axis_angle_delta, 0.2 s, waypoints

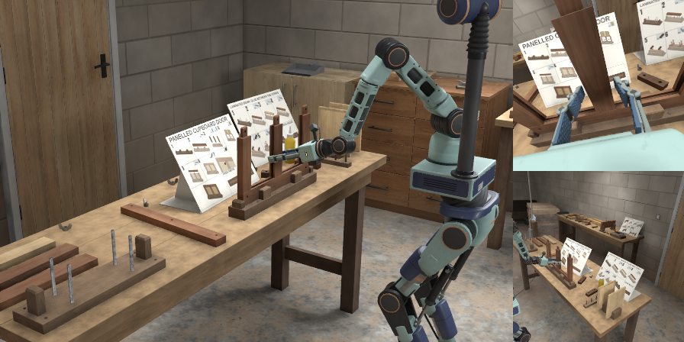R 567 294 169, 95 1 -31, 1 -100 0, 68. Base. Camera -727 2295 905, 54 -78 -32, -82 -57 0

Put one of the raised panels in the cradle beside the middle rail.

position: -2.0 -0.1 0.7
base: 0.0 0.0 0.0
